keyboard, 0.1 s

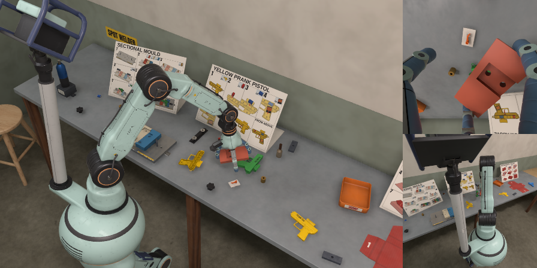R 138 1306 1235, 18 98 -7, -5 8 100, 127, tips 0 -62 149, 69 33 148, -68 33 148. Base. Camera 1444, 0 68 73, 100 0 0

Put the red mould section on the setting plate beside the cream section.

> a24 f1 w15 i2 e6 j1 x15
